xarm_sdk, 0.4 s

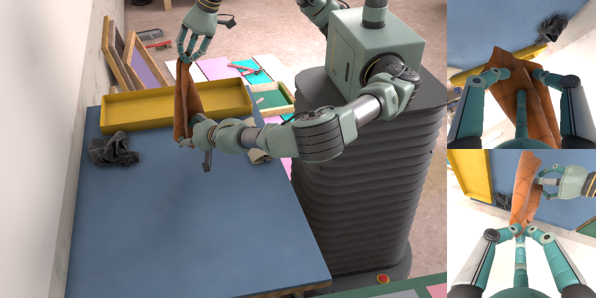R 563 33 403, 40 -12 -91, 26 97 -1, 0, tips 0 -8 147, 1 8 148, -7 1 148. L 580 51 153, 41 -78 -47, 88 47 -1, 45, tips 0 30 146, 26 -15 147, -26 -15 147. Base. Camera 619 1151 961, -10 -78 -62, -98 16 -5
right.set_servo_cartesian([562.6, 32.6, 402.7, -179.5, 24.8, 165.2])
right.set_gripper_position(0)
right.move_thumb(0.0, -7.9, 147.2)
right.move_index(1.1, 8.1, 147.5)
right.move_middle(-7.2, 1.5, 148.2)
left.set_servo_cartesian([579.5, 50.5, 153.5, -179.3, 61.9, 118.7])
left.set_gripper_position(267)
left.move_thumb(0.0, 30.4, 146.5)
left.move_index(26.5, -15.2, 146.9)
left.move_middle(-26.2, -14.8, 146.7)
base.move(0.0, 0.0, 0.0)

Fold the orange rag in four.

right.set_servo_cartesian([562.5, 32.7, 402.8, -179.5, 24.8, 165.2])
right.set_gripper_position(99)
right.move_thumb(0.0, 10.0, 137.0)
right.move_index(-17.9, -9.9, 131.0)
right.move_middle(16.3, -9.1, 131.8)
left.set_servo_cartesian([579.7, 49.0, 153.3, -179.4, 61.9, 118.7])
left.set_gripper_position(268)
left.move_thumb(0.0, 30.8, 146.3)
left.move_index(26.6, -15.8, 146.3)
left.move_middle(-26.5, -15.1, 146.8)
base.move(0.1, 0.0, 0.0)
